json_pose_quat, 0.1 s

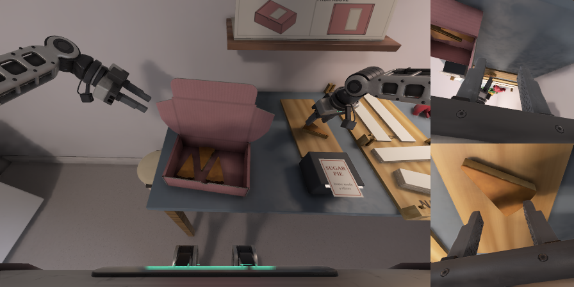R 546 -386 56, 29 -2 -96, -15 99 -6, 53. L 524 224 159, 1 -70 -71, 100 2 0, 42. Base. Head 0 53. Camera 114 0 488, 60 0 -80, 0 -100 0
{"right": {"position": [0.546, -0.386, 0.056], "rotation": [0.146, -0.080, 0.986, -0.021], "gripper": 0.053}, "left": {"position": [0.524, 0.224, 0.159], "rotation": [0.271, 0.648, 0.660, -0.266], "gripper": 0.042}, "base": [0.000, 0.000, 0.000], "head": [-0.001, 0.926]}

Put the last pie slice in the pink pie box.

{"right": {"position": [0.539, -0.388, 0.056], "rotation": [0.112, -0.155, 0.981, -0.016]}}
